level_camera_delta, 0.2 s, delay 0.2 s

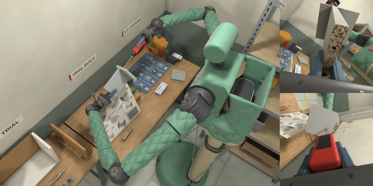R 40 1212 1279, -57 41 -71, -25 -91 -33, 42. L -127 1392 1032, 70 -21 68, 54 -46 -70, 16. Base. Camera 2596, 3 81 59, 100 -4 0

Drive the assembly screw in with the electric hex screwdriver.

R497501496499500500490 L503498503500501501484
